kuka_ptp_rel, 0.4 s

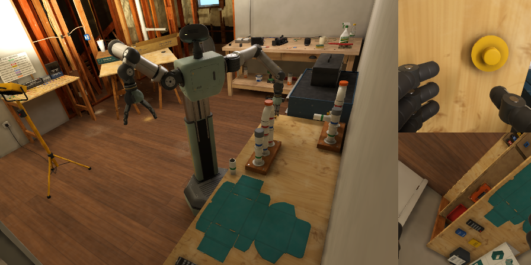R joints 10 135 -1 107 -74 42 31, 405 -496 544, 16 -1 -99, 14 99 1, 126, tips 0 -75 145, 23 74 147, 0 74 147, -23 74 147. L joints 90 121 -125 109 -57 -11 19, 135 600 82, -2 1 -100, -57 82 2, 52, tips 0 35 145, 23 -34 147, 0 -34 147, -23 -34 147. Torso joints 854. Base. Camera 1491 -581 1102, -79 28 -55, 41 90 -13

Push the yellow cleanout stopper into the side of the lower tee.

R: PTP_REL {A1 -0.18, A2 0.00, A3 0.05, A4 -0.07, A5 0.08, A6 -0.02, A7 0.04}
L: PTP_REL {A1 -2.00, A2 5.46, A3 -1.67, A4 -1.48, A5 3.78, A6 1.17, A7 -7.32}
L: GRIP(52.0)
